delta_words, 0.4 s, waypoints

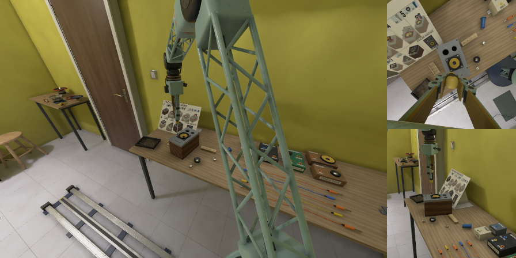R -118 404 806, 0 100 0, 39 0 -92, 30. Base. Head -24 32. Camera 722, 0 54 84, 100 0 0

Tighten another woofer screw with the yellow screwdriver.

R left 1 away 2 ccw 37 close 8 B500500500
